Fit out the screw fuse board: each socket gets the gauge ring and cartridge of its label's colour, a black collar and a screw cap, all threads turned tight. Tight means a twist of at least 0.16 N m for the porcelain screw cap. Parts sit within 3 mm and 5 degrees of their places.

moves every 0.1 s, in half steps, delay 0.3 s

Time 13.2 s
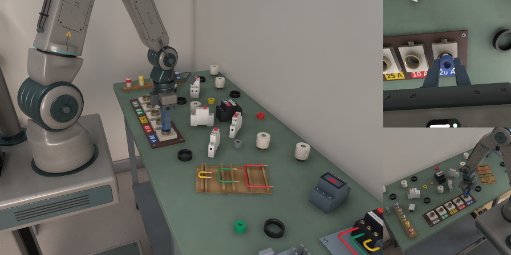C531 R477630472500600500536500407025e444493447

R499502502
R497504505
hold
hold
R500500500
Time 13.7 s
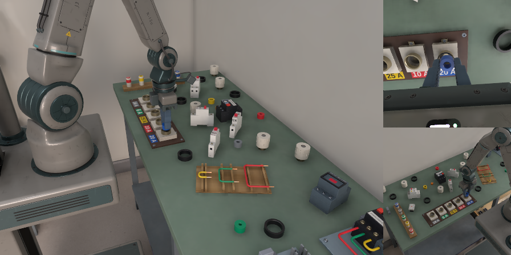C531 R477630472500600500536500407025e444493447

hold
R500500500500502500500
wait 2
R500502500
R500506498
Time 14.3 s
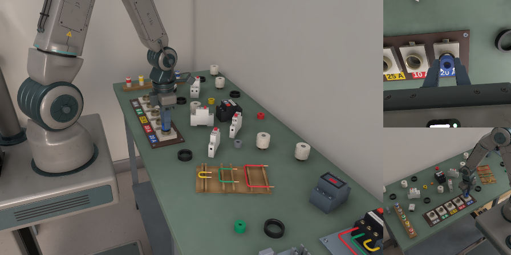C531 R476630473500600500536500407025e444493448

hold
hold
hold
hold
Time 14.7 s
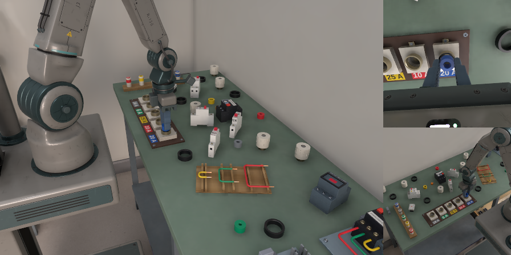C531 R476631472500600499535500406025e444493449

hold
R500496502
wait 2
R500502500
hold
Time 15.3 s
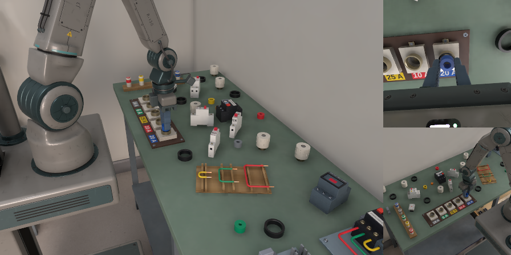C531 R476631473500600500535500406025e444493448

R500502500
hold
hold
hold
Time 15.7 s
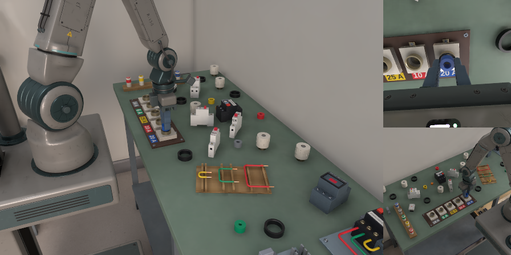C531 R476631473500600500535500406025e444494449

R500498498
R500496498
hold
R500502500
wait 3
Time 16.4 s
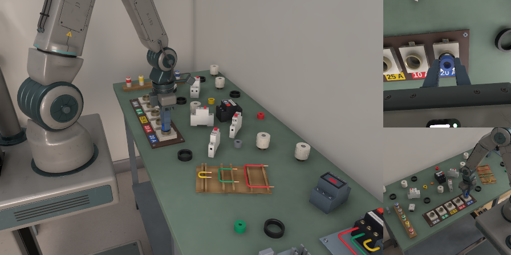C531 R476631472500600500535500406025e444493448

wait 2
R500504500
R500508500
R500510500
R500508500
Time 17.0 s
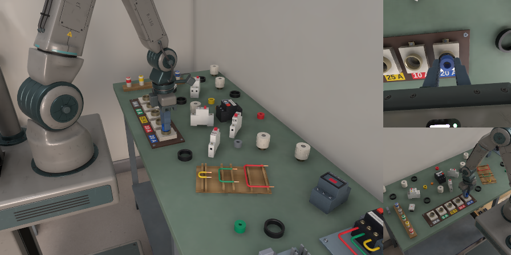C531 R476631472500600500535500406025e445494449

R500508498
R500508500
hold
R500502500
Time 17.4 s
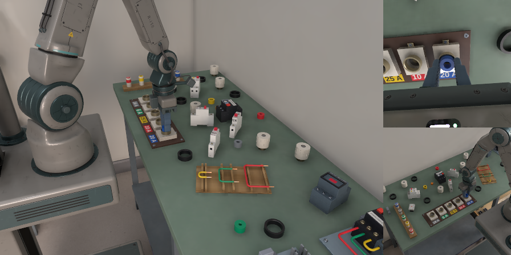C531 R476633472500600500535500406025e446494450

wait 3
R500500500
R500498500500500500513
hold
hold
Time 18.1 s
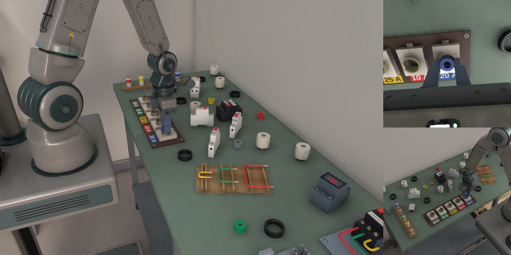C531 R476634472500600500535500406025e446495450

hold
hold
hold
R501472498
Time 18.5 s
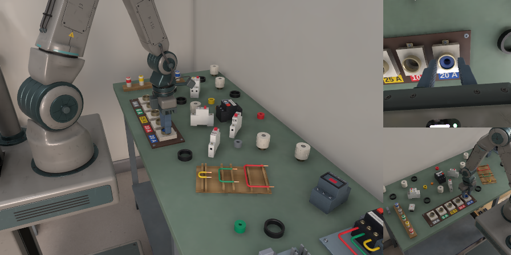C531 R476633472500600500535500406038e446495450

R504442491500500500504
R515422468
R527426442
R543450420
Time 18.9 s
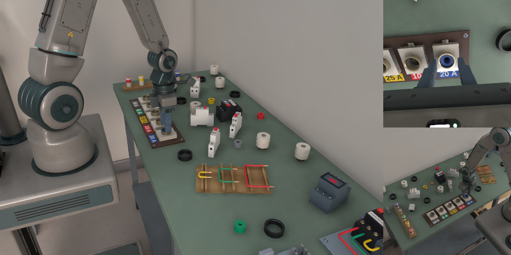C531 R477630472500600500535500406039e445494449

R549478404
R554496397
R553500395
R552500397
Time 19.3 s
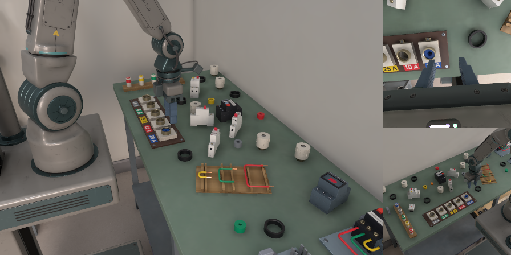C531 R483617459500600500535500406042e437487435

R554500397
R554500397
R553500395
R554500397
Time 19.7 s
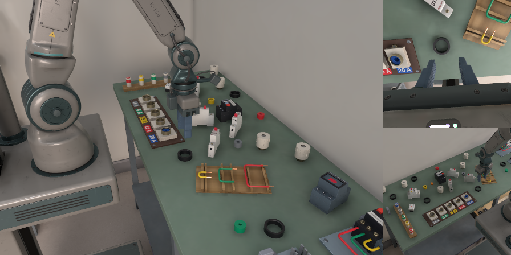C531 R494617438500600500535500406042e441487429

R554500397
R554500397
R552500397500500498500
R552500397
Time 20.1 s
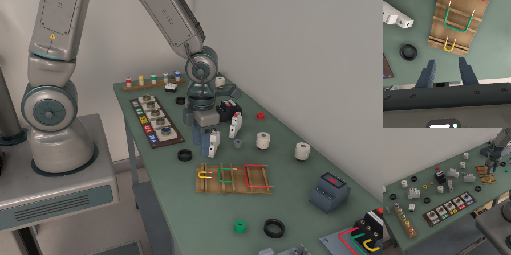C531 R505617417499600500535500406042e448489423

R554500397
R554506397
R551518402
R539548423e564544466
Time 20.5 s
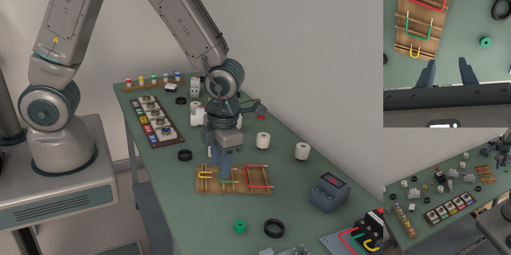C531 R515617395500600500535500406042e458493417

R527576448
R512580474
R504562491
R500532500
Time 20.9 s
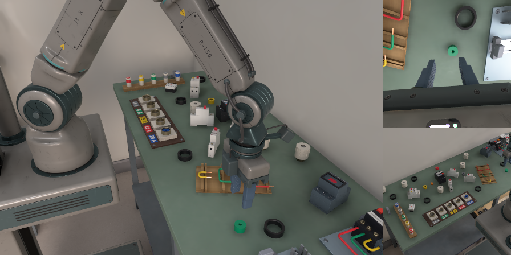C531 R524623377500600500535500406042e469500408

hold
R500500500
hold
R500502500
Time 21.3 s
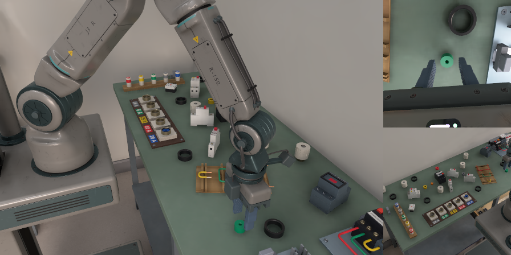C531 R526634375500600500535500406042e478507405

R496510499
R491520498
R491524498
R498520499
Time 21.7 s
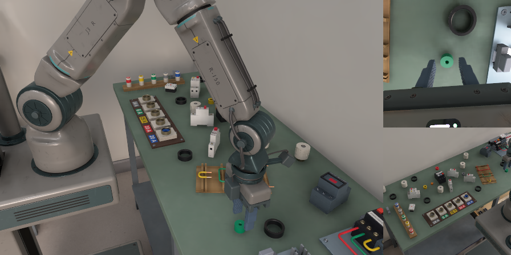C531 R526635375500600500535500406042e478507405

R500512500
hold
hold
R500500500500500500460
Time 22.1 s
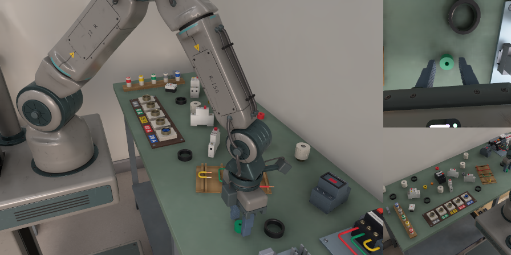C531 R524639375500600500535500406042e480509403

R500500500500500500460
R500500500500500500467
hold
hold
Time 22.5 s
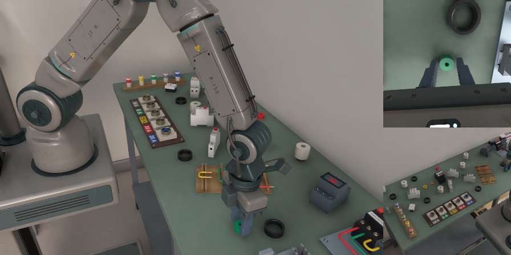C531 R524639375500600500535500406025e480509403

hold
R500470500
R499440502
R496410509
R490400519
R480412546
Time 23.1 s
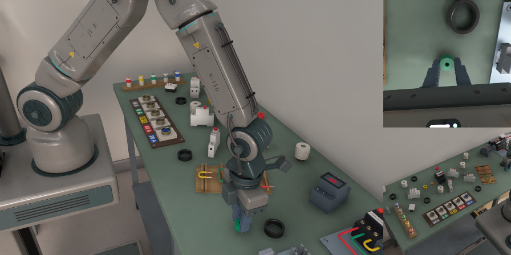C531 R525635375500600500535500406025e479508404

R466436572
R458466594
R454486601
R453498604
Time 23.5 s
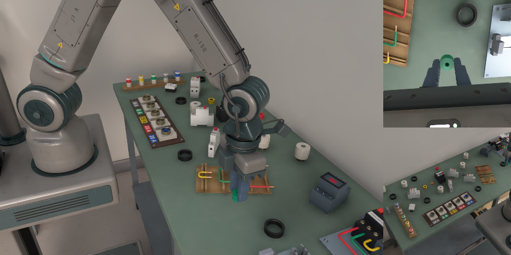C531 R521617381501600500535500406025e467498409

R453502604
R451502604
R451500604
R451500604
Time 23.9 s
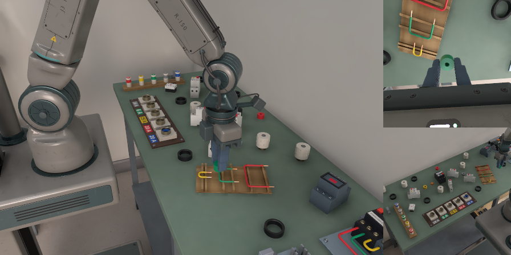C531 R512614402500600499535499406025e455492418

R453500604
R453500604
R453500606
R453500604
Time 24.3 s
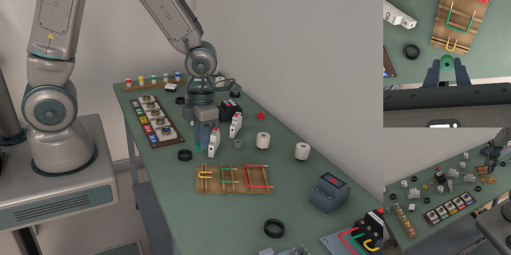C531 R502615423501600499535499406025e446488423

R451500604
R451500604
R451500604
R453500604500500502500
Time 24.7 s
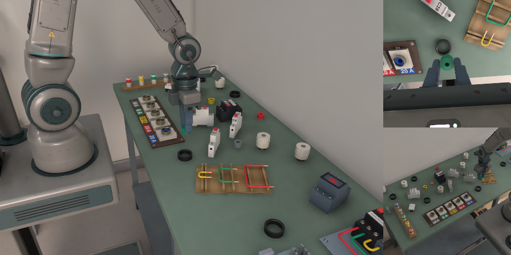C531 R492615445501600499535499406025e440487428

R453500604
R453500604
R453500604e488508544
R453500604
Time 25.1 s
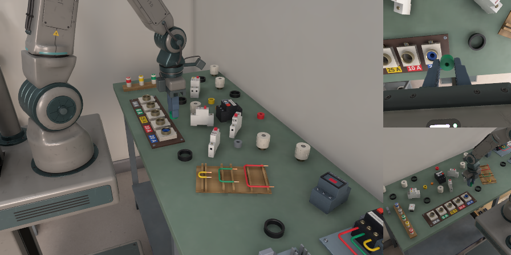C531 R483615467500600499535499406025e437487434

R453500604
R453500604
R453500604
R453502604
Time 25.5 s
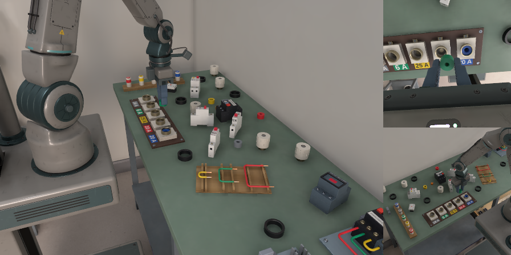C531 R473615488500600499535499406025e435489443

R454508599
R462536583
R473566560
R487572530
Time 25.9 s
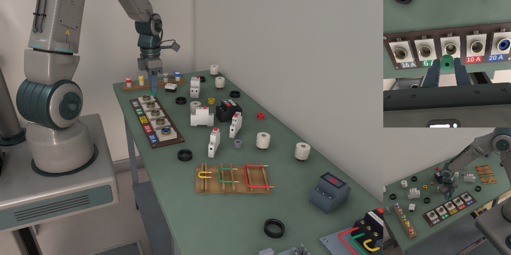C531 R463615510500600499535499406025e433493454

R496558509
R500532498
hold
hold
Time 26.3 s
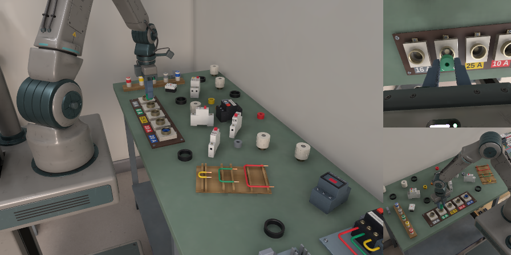C531 R458627520500600499535499406025e434500467

hold
hold
R504502499
R504502501
R504502501
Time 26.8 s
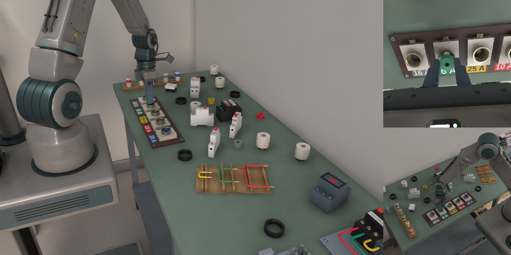C531 R458630520500600499535499406025e435502470

hold
hold
hold
hold
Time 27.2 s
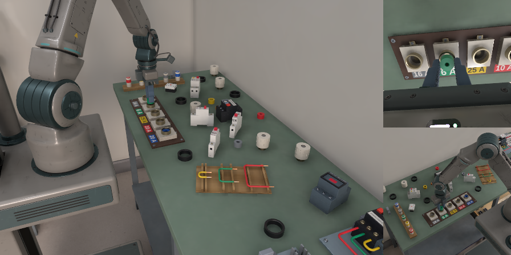C531 R459630520500600499535499406025e436503470

R500502500
R498504500
R498504500
hold
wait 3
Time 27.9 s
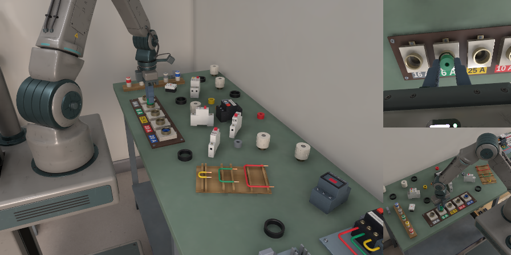C531 R459631520500600499535499406025e436503470

R500502498
R500506498
R500508500
R502508500
R502508500
R500506500
R500504500
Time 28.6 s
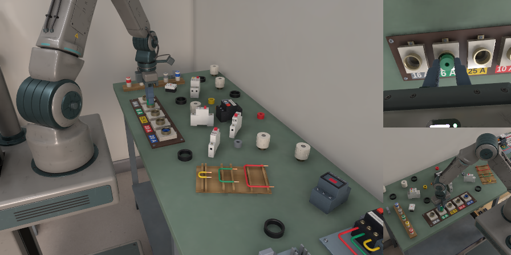C531 R459632520500600499535499406025e436503471

hold
hold
hold
hold
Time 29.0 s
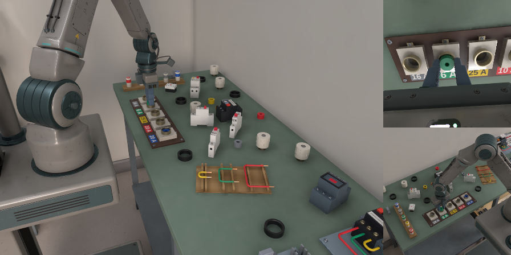C531 R459633520500600499535499406025e436504472

R500496500
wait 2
R500502500
hold
R500502500
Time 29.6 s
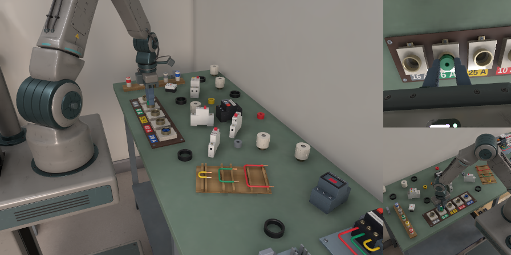C531 R459633520500600499535499406025e436504472

hold
hold
hold
R500500500500500500513
hold
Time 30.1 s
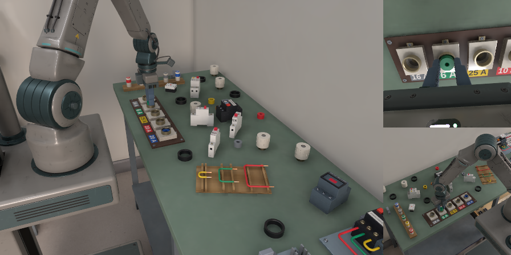C531 R459633520500600499535499406025e436504472

hold
hold
hold
hold
R502470500
